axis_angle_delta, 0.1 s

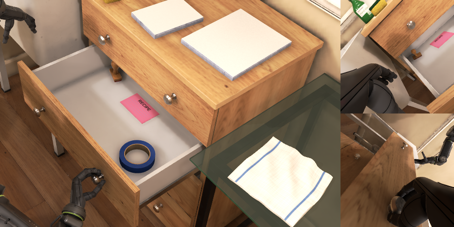R 423 -207 59, 100 0 0, 0 96 26, 15, tips 12 25 103, 16 55 105, 4 50 103, -10 50 102, -23 52 92. L 465 286 239, 0 0 -100, -100 0 0, 81, tips 13 10 103, 18 -89 104, 3 -90 105, -11 -90 102, -24 -88 86. Camera -18 -911 1214, 48 49 -72, 76 -64 8

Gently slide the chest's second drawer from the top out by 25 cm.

right position: 0.0 0.2 0.1; rotation: -0.86 0.50 0.02 0.1; gripper: 1.6; thumb: 0.0 0.1 -0.1; index: 0.0 0.1 0.0; middle: 0.0 0.2 0.0; ring: 0.0 0.3 0.0; little: 0.0 0.3 0.0
left position: 0.0 0.1 0.0; rotation: -0.49 -0.87 -0.10 0.1
